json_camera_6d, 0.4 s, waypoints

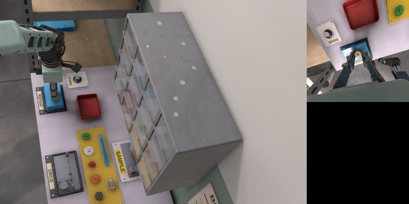R -363 -36 1151, -21 53 82, 22 84 -49, 24. Base. Camera 1059, 22 -53 -81
{"arm": {"position": [-0.363, -0.036, 1.151], "rotation": [0.953, -0.075, 0.295, 0.218, 0.842, -0.493], "gripper": 0.024}, "base": [0.000, 0.000, 0.000]}

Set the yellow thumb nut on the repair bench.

{"arm": {"position": [-0.364, -0.038, 1.147], "rotation": [0.641, -0.556, 0.529, 0.736, 0.640, -0.219], "gripper": 0.000}, "base": [0.000, 0.000, 0.000]}
